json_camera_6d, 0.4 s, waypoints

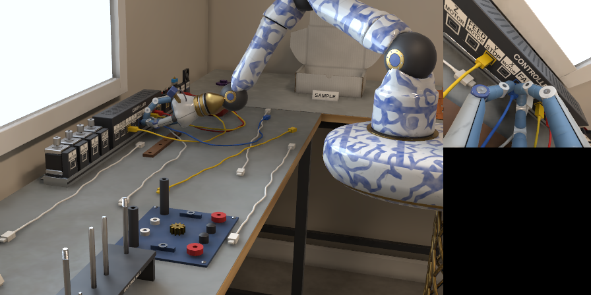R -204 -76 1775, -94 22 27, 12 -51 85, 4, tips 0 -13 145, 4 0 140, -6 12 144. Base. Camera 527, 2 -95 -31
{"arm": {"position": [-0.204, -0.076, 1.775], "rotation": [-0.325, -0.830, -0.454, 0.122, -0.512, 0.850], "gripper": 0.004, "thumb": [0.000, -0.013, 0.145], "index": [0.004, 0.000, 0.140], "middle": [-0.006, 0.012, 0.144]}, "base": [0.000, 0.000, 0.000]}

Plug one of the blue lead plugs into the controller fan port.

{"arm": {"position": [-0.209, -0.077, 1.777], "rotation": [-0.325, -0.829, -0.455, 0.119, -0.514, 0.850], "gripper": 0.000, "thumb": [0.000, 0.000, 0.139], "index": [-0.003, -0.002, 0.136], "middle": [0.006, -0.003, 0.134]}, "base": [0.000, 0.000, 0.000]}
